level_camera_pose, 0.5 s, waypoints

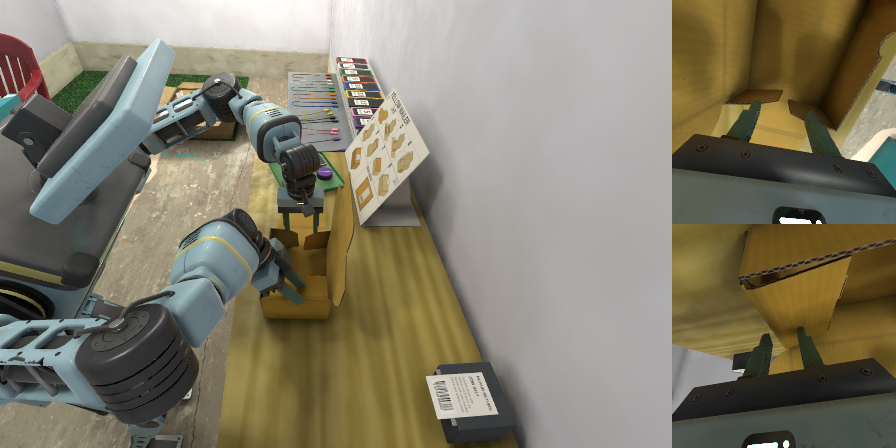R -35 644 466, 60 79 -5, -1 7 100, 35. L -43 647 670, 3 100 0, -100 3 -5, 62. Base. Camera 1582, 5 68 73, 100 -7 0
R491661366560579495499507600035 L489662418503600500400503495062 B500500500

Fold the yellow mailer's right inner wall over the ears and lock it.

R493662366559581499499502600040 L490663418502600500400502495063
